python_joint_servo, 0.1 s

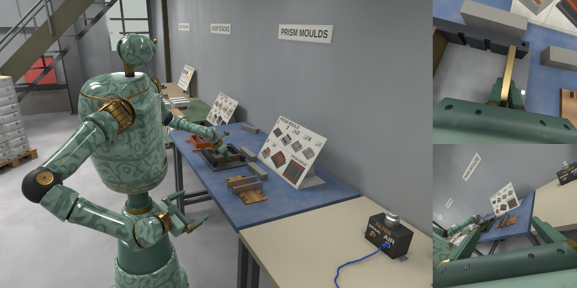R joints -54 65 19 107 -19 58 -121, 314 -349 240, 60 80 -7, 72 -58 -39, 110. L joints 0 46 -19 100 35 -70 -106, 428 425 43, 50 22 -84, 42 -91 1, 14. Torso joints 474. Base. Camera 432 -1158 807, -4 92 -39, 100 5 0
right.servo_j([-0.944, 1.139, 0.340, 1.876, -0.329, 1.005, -2.119])
right.gripper.move(0.110)
left.servo_j([0.003, 0.809, -0.339, 1.748, 0.616, -1.218, -1.848])
left.gripper.move(0.014)
torso.move(0.474)
base.move(0.000, 0.000, 0.000)

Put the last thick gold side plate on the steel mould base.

right.servo_j([-0.945, 1.138, 0.340, 1.875, -0.329, 1.007, -2.120])
left.servo_j([0.000, 0.806, -0.343, 1.740, 0.606, -1.206, -1.850])
left.gripper.move(0.000)
